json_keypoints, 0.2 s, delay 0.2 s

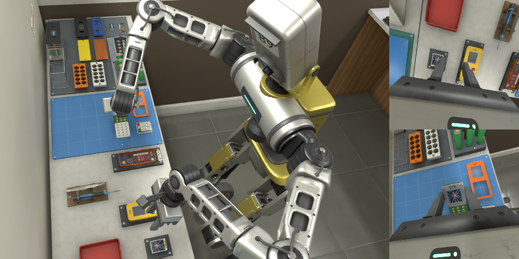R 431 -285 69, -6 -64 -77, -100 8 1, 48. L 438 164 94, 34 -3 -94, -8 -100 0, 40. Base. Camera 572 534 1006, -30 -54 -78, -93 34 12
{"right": {"points": [437.2, -208.0, 160.8, 464.4, -287.6, 68.8, 396.7, -282.3, 69.2]}, "left": {"points": [397.0, 167.9, 206.5, 435.6, 134.5, 93.8, 440.3, 194.3, 93.7]}, "base": [0.0, 0.0, 0.000]}

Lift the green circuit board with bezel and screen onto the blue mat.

{"right": {"points": [434.2, -244.1, 160.6, 458.6, -323.4, 68.5, 396.7, -318.6, 68.8]}, "left": {"points": [397.0, 167.6, 206.3, 435.5, 134.3, 93.6, 440.3, 194.1, 93.5]}}
